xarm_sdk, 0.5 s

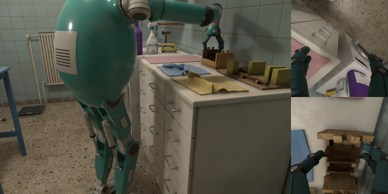R 592 -332 954, 1 0 -100, 86 -51 1, 87, tips 0 -44 145, 12 61 147, -12 60 147. L 400 272 1030, 14 0 -99, 0 100 0, 126, tips 0 75 145, 12 -74 147, -12 -74 147. Base. Camera -716 -889 1133, 72 61 -34, 64 -77 -1
right.set_servo_cartesian([592.1, -332.0, 954.3, 179.2, -0.2, 59.3])
right.set_gripper_position(589)
right.move_thumb(0.0, -44.2, 145.0)
right.move_index(11.5, 60.5, 146.9)
right.move_middle(-11.5, 60.0, 146.7)
left.set_servo_cartesian([399.8, 272.1, 1030.5, 179.9, 8.1, -179.8])
left.set_gripper_position(850)
left.move_thumb(0.0, 75.1, 145.5)
left.move_index(11.5, -74.0, 146.6)
left.move_middle(-11.5, -74.0, 146.6)
base.move(0.0, 0.0, 0.0)

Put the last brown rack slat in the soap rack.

right.set_servo_cartesian([592.2, -331.7, 948.1, 179.2, -0.2, 59.8])
right.set_gripper_position(489)
right.move_thumb(0.0, -38.4, 144.9)
right.move_index(11.5, 60.2, 146.8)
right.move_middle(-11.5, 50.2, 148.2)
left.set_servo_cartesian([399.8, 272.2, 1030.4, 179.9, 8.1, -179.8])
